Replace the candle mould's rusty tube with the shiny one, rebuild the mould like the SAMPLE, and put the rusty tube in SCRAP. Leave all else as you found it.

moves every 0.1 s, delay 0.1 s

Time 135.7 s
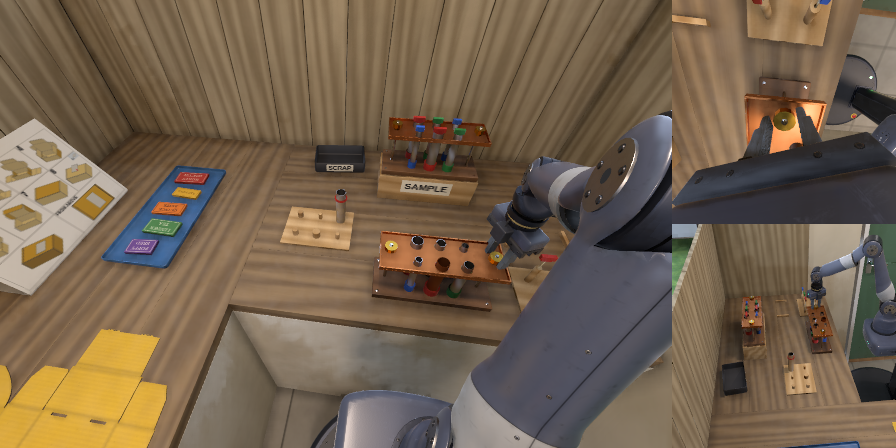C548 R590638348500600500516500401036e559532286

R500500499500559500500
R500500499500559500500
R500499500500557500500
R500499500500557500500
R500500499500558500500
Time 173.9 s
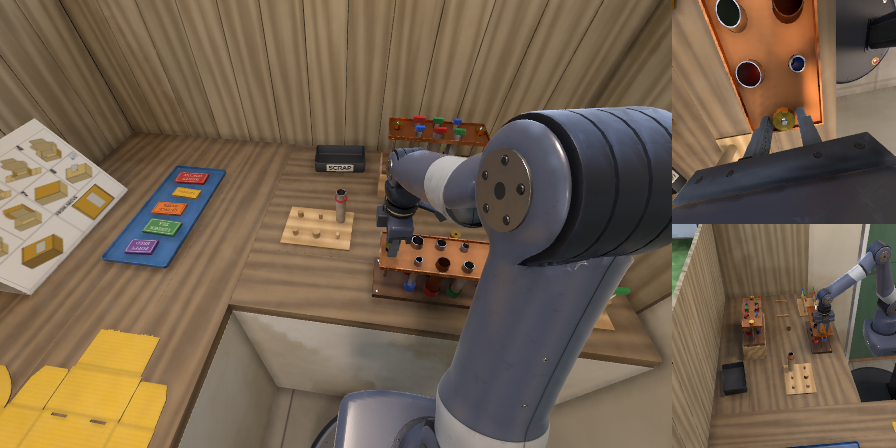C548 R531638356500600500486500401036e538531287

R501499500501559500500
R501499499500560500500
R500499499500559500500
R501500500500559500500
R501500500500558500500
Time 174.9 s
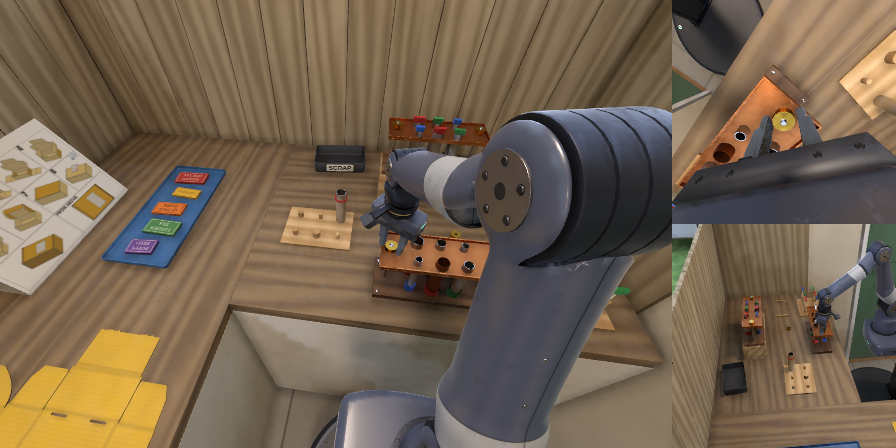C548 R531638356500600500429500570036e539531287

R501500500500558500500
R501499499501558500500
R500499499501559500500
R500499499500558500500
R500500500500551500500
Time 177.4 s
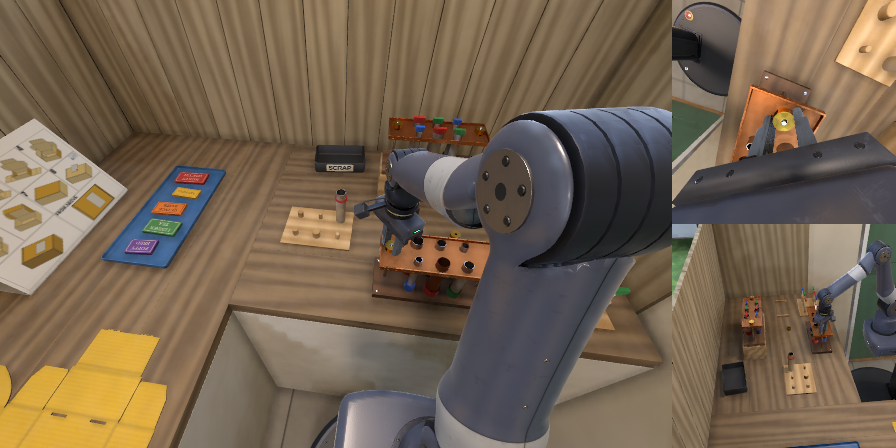C548 R531638356500600501448500586028e538531287

R500499499499442500500
R500499499499441500500
R500499499500440500500
R500499499500441500500
R500499499500442500500
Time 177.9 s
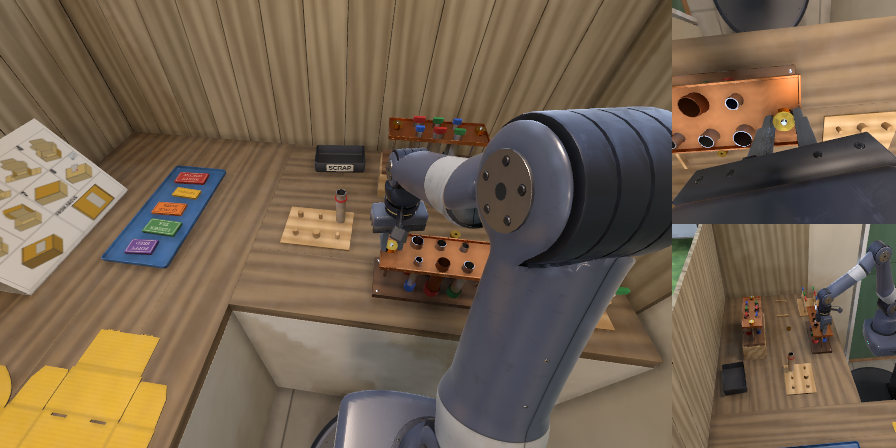C548 R531638356500600500400500492028e539531287

R500499499500442500500
R500499499500441500500
R500499499500441500500
R500499499500442500500
R500499499500442500500
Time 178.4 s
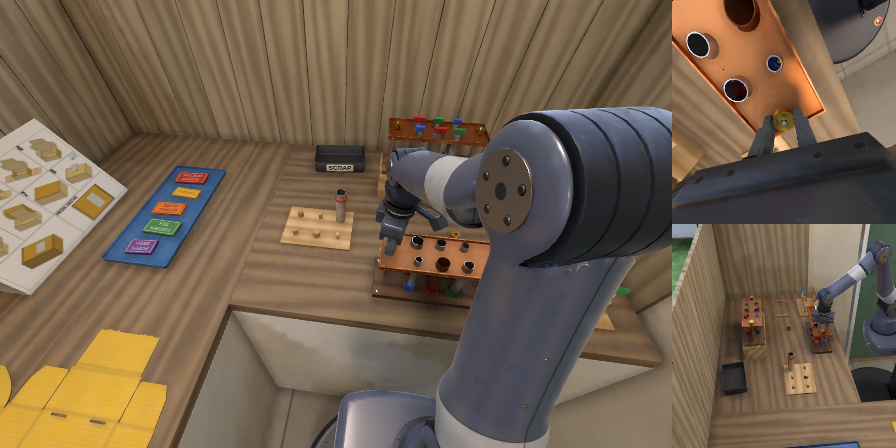C548 R531638356500600500472500404028e539531287

R500499499500442500500
R500499499500441500500
R500499499500441500500
R500499499500444500500
R500499499500449500500
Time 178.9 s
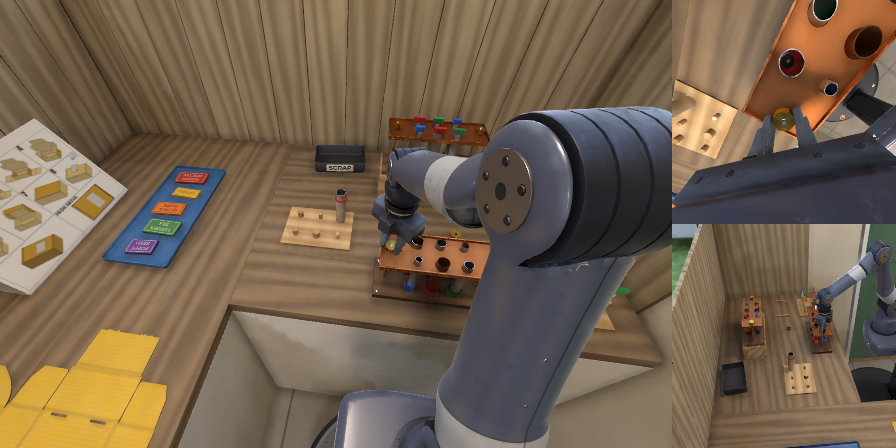C548 R531638356500600500572500431028e539531287

R500499499500459500500
R500499499500475500500
hold
hold
hold
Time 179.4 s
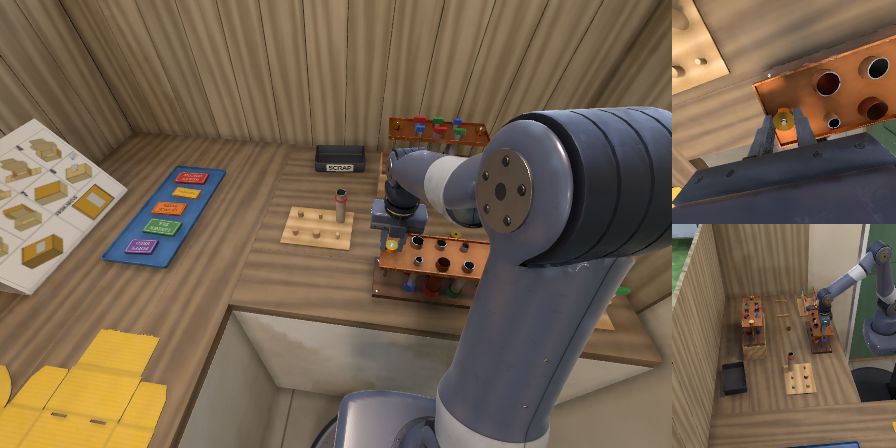C548 R531638356500600500599500485028e538531287

R500499499500500500515
R500499499500500500508
hold
hold
R501500500500510500500
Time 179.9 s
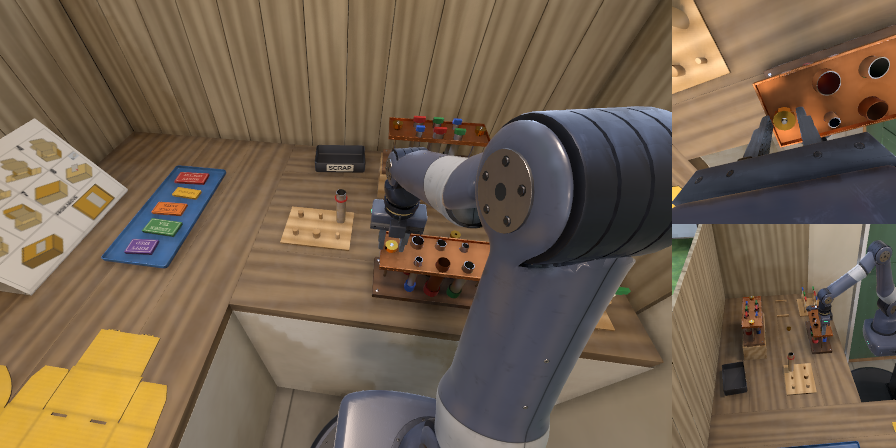C548 R531638356500600500599500485036e539531287

R501500500500528500500
R501500499500543500500
R501499499500552500500
R501499499500556500500
R500499500500557500500
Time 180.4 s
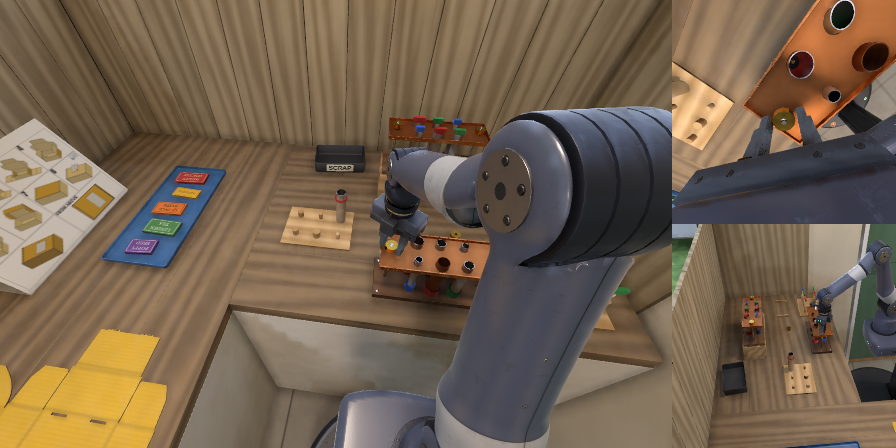C548 R531638356500600500568500427036e539531287

R500500499500558500500
R501500499500557500500
R501499499500557500500
R500499500500557500500
R500500500500558500500
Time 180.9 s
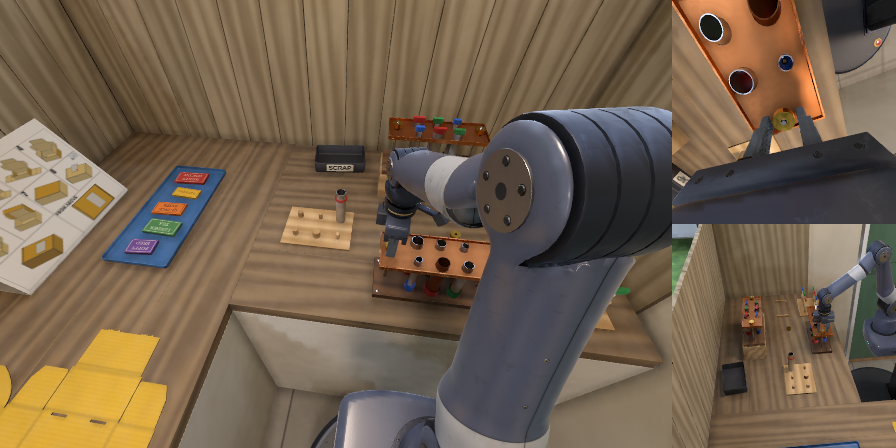C548 R531638356500600500469500405036e539531287

R501500499500558500500
R501499499500557500500
R501499499500558500500
R500500499500557500500
R500500499500557500500
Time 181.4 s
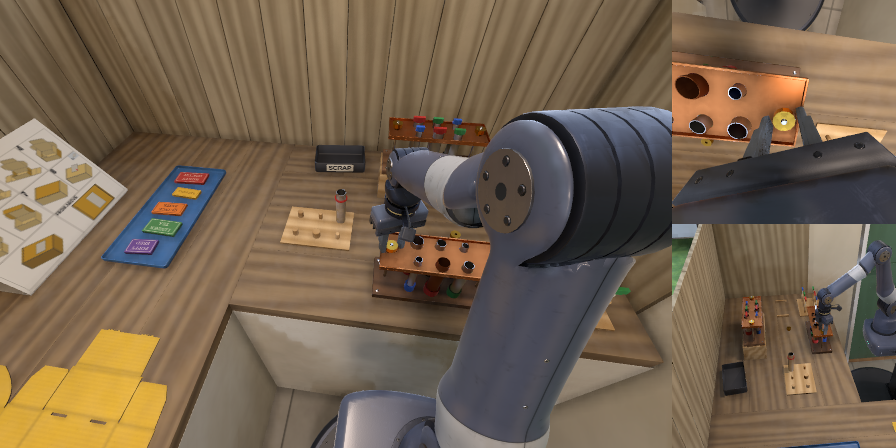C548 R531638356500600500402500482036e539531287

R500499500500558500500
R501499500500557500500
R501500499500558500500
R501500499500557500500
R500499499500557500500
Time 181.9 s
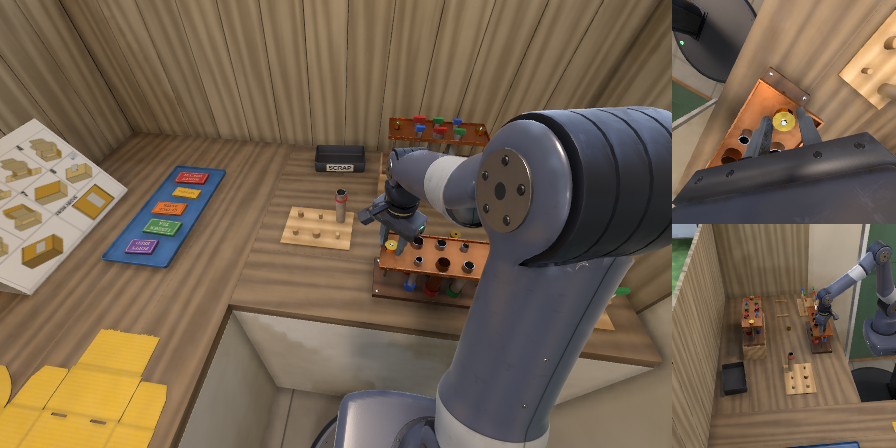C548 R531638356500600500430500571036e539531287

R500499499500556500500
R501499500501557500500
R501500500501557500500
R501500499500557500500
R500500499500558500500
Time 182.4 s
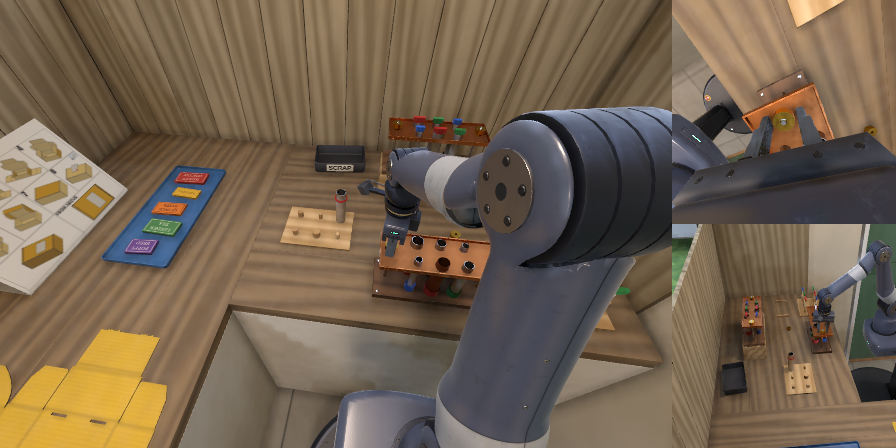C548 R531638356500600500538500592036e539531287

R500499499500554500500
R500499499500545500500
R501499500500531500500
R501500500500515500500
hold
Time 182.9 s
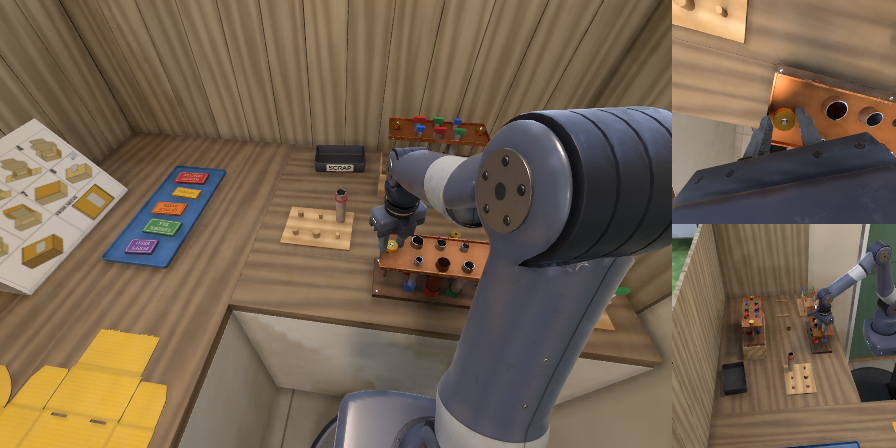C548 R531638356500600500593500537036e539531287

hold
hold
R500499499500500500484
hold
hold
hold
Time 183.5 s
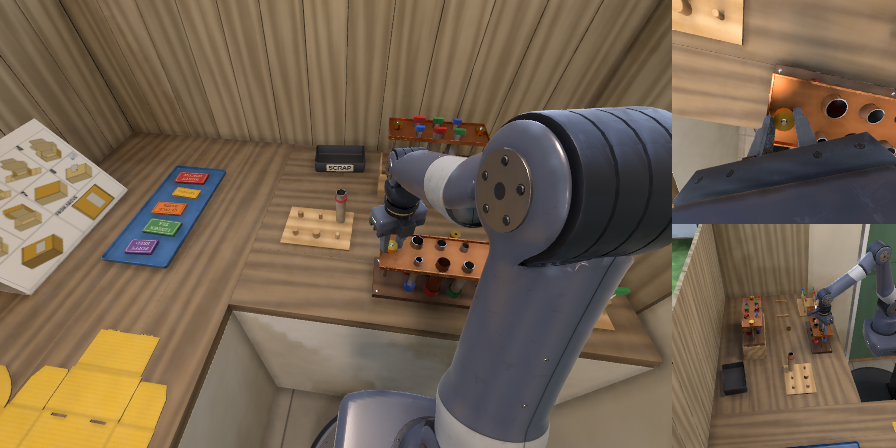C548 R531638356500600500594500535029e538531287

R500499499500490500500
R500499499500472500500
R500499499500457500500
R501499499500449500500
R501499499500444500500
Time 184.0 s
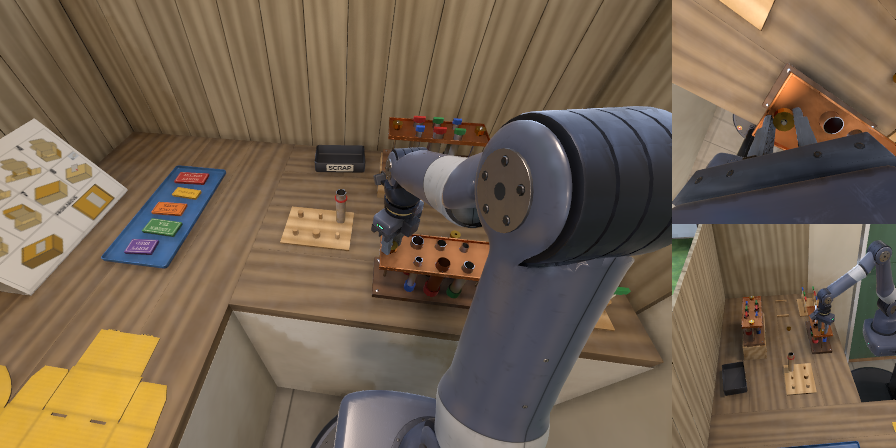C548 R531638356500600500568500574028e538531287

R501499499500443500500
R500499499500442500500
R500499499500444500500
R500499499500444500500
R500499499500443500500
